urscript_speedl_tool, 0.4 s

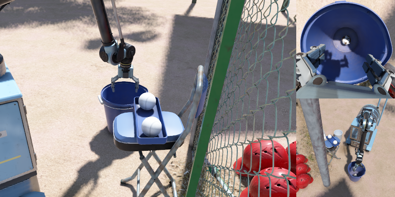R -91 747 1284, -1 100 0, 100 1 10, 120. Camera 1021, 3 53 85, 100 -6 0

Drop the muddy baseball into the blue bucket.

speedl(in_tool([0.001, -0.003, -0.214, 0.00, 0.00, 0.00]), a=5)
rq_move(0)
